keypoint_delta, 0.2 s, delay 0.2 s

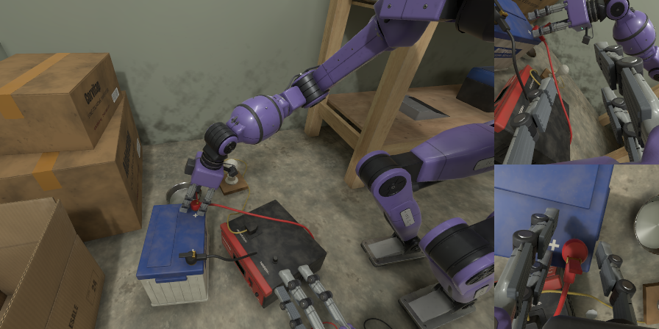R -152 580 530, -38 92 -5, -11 0 99, 52. L 102 498 228, -44 0 90, 36 -91 18, 52. Camera 806, 2 63 78, 100 -3 0

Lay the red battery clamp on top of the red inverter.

R500500500496500539504500461 L500500500
